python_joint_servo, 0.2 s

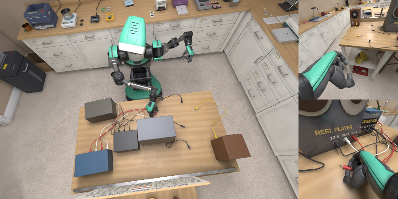R joints 115 -5 -92 61 52 -86 129, 696 110 -3, 36 31 -88, 62 -78 -2, 4, tips 17 32 106, 18 59 108, 6 44 74, -10 40 66, -22 39 59. L joints 142 143 -64 135 109 -95 39, 257 445 124, 27 -39 -88, -82 -57 0, 17, tips 17 -24 106, 17 -70 108, 6 -43 75, -10 -40 66, -21 -39 60. Torso joints 101. Base. Camera 1073 79 1110, -43 0 -90, 10 99 -5
right.servo_j([2.001, -0.095, -1.612, 1.059, 0.903, -1.507, 2.245])
right.gripper.move(0.004)
right.move_thumb(0.017, 0.032, 0.106)
right.move_index(0.018, 0.059, 0.108)
right.move_middle(0.006, 0.044, 0.074)
right.move_ring(-0.010, 0.040, 0.066)
right.move_little(-0.022, 0.039, 0.059)
left.servo_j([2.473, 2.501, -1.110, 2.355, 1.899, -1.658, 0.675])
left.gripper.move(0.017)
left.move_thumb(0.017, -0.024, 0.106)
left.move_index(0.017, -0.070, 0.108)
left.move_middle(0.006, -0.043, 0.075)
left.move_ring(-0.010, -0.040, 0.066)
left.move_little(-0.021, -0.039, 0.060)
torso.move(0.101)
base.move(0.000, 0.000, 0.000)

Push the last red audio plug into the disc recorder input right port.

right.servo_j([2.002, -0.096, -1.611, 1.057, 0.904, -1.508, 2.243])
right.gripper.move(0.000)
right.move_thumb(0.018, 0.035, 0.106)
right.move_index(0.018, 0.055, 0.108)
right.move_little(-0.021, 0.040, 0.059)
left.servo_j([2.473, 2.501, -1.111, 2.356, 1.898, -1.658, 0.675])
left.move_thumb(0.018, -0.024, 0.107)
left.move_index(0.017, -0.069, 0.108)
left.move_ring(-0.010, -0.040, 0.065)
left.move_little(-0.022, -0.039, 0.060)
